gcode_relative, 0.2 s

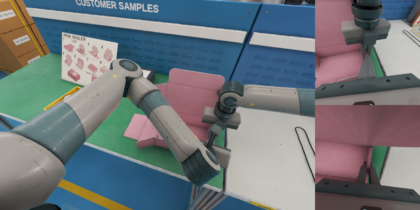R 544 -123 34, 1 0 -100, -4 -100 -1, 9. L 489 -112 89, 73 -26 -63, -22 -96 15, 0. Base. Head 14 45. Camera 131 21 611, 68 17 -71, 24 -97 0

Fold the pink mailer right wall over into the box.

T1 G91 G1 X-0.1 Y1.2 Z-0.5 A0.0 B0.0 C0.0 S0.0
T2 G91 G1 X0.2 Y-0.5 Z12.0
